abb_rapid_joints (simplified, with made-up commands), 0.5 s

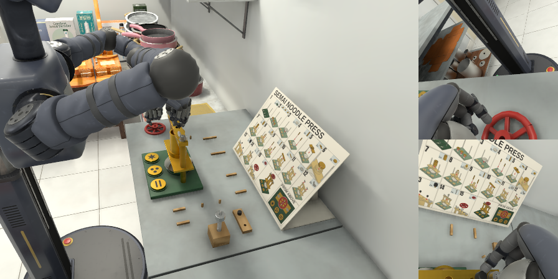R joints 118 23 -102 127 83 -100 132, 418 -77 232, 0 0 -100, 85 -53 0, 2, tips 15 34 125, 17 57 126, 7 45 63, -10 42 56, -22 42 51. L joints 84 59 -103 101 120 -82 -107, 392 257 52, 0 0 -100, 80 60 0, 23, tips 15 -21 124, 15 -73 125, 6 -43 74, -10 -41 66, -21 -39 60. Torso joints 640. Base. Camera 224 -850 726, 29 76 -57, 94 -34 4
T_ROB_R: MoveAbsJ [118.2,22.6,-102.3,126.9,83.3,-99.6,132.3], v10, fine, tool0;
T_ROB_R: g_MoveTo 2.0;
T_ROB_R: Set_thumb [15.2,34.1,124.7];
T_ROB_R: Set_index [16.5,57.2,125.8];
T_ROB_R: Set_middle [6.8,44.9,62.7];
T_ROB_R: Set_ring [-10.0,42.0,56.0];
T_ROB_R: Set_little [-21.9,42.0,50.6];
T_ROB_L: MoveAbsJ [84.3,58.9,-102.6,101.0,120.4,-82.5,-107.3], v10, fine, tool0;
T_ROB_L: g_MoveTo 22.5;
T_ROB_L: Set_thumb [15.1,-20.8,124.2];
T_ROB_L: Set_index [15.3,-73.2,125.3];
T_ROB_L: Set_middle [6.3,-43.5,73.9];
T_ROB_L: Set_ring [-9.6,-40.5,65.6];
T_ROB_L: Set_little [-21.5,-39.3,59.7];
Set_torso [639.9];
Set_base [0.0,0.0,0.0];

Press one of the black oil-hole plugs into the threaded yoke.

T_ROB_R: MoveAbsJ [117.1,22.6,-103.1,127.4,82.0,-99.1,133.2], v20, fine, tool0;
T_ROB_R: g_MoveTo 0.0;
T_ROB_R: Set_thumb [16.2,45.8,121.4];
T_ROB_R: Set_index [17.8,45.7,121.8];
T_ROB_R: Set_middle [6.8,44.9,62.5];
T_ROB_R: Set_ring [-10.4,41.5,56.7];
T_ROB_R: Set_little [-21.5,42.0,50.5];
T_ROB_L: g_MoveTo 22.7;
T_ROB_L: Set_thumb [15.2,-20.6,124.3];
T_ROB_L: Set_index [15.3,-73.1,125.3];
T_ROB_L: Set_middle [6.3,-43.6,74.1];
T_ROB_L: Set_ring [-9.6,-40.5,65.2];
T_ROB_L: Set_little [-21.3,-39.4,58.9];
Set_base [-0.1,0.0,0.0];
